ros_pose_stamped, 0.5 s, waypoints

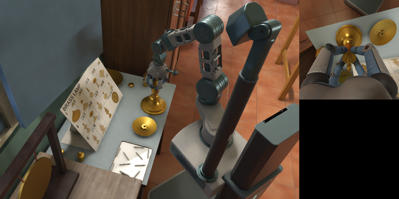R 501 25 162, 0 0 -100, 28 96 0, 19, tips 0 -19 157, 19 0 157, 0 18 157, -18 0 156. Base. Camera -376 748 1217, 55 -43 -72, -56 -83 7
pose: {position: {x: 0.5012, y: 0.0252, z: 0.1615}, orientation: {x: 0.142, y: 0.990, z: 0.002, w: 0.001}}
gripper: {position: 0.0185}
thumb: {thumb_x: 0.0000, thumb_y: -0.0191, thumb_z: 0.1571}
index: {index_x: 0.0191, index_y: 0.0000, index_z: 0.1568}
middle: {middle_x: 0.0000, middle_y: 0.0184, middle_z: 0.1569}
ring: {ring_x: -0.0185, ring_y: 0.0000, ring_z: 0.1565}
base: {forward: 0.0000, left: 0.0000, turn_left: 0.000}

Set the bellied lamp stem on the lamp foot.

pose: {position: {x: 0.5012, y: 0.0249, z: 0.1633}, orientation: {x: 0.674, y: 0.739, z: 0.000, w: -0.001}}
gripper: {position: 0.0030}
thumb: {thumb_x: 0.0000, thumb_y: -0.0039, thumb_z: 0.1499}
index: {index_x: -0.0040, index_y: -0.0010, index_z: 0.1438}
middle: {middle_x: 0.0020, middle_y: -0.0046, middle_z: 0.1428}
ring: {ring_x: 0.0026, ring_y: -0.0010, ring_z: 0.1445}
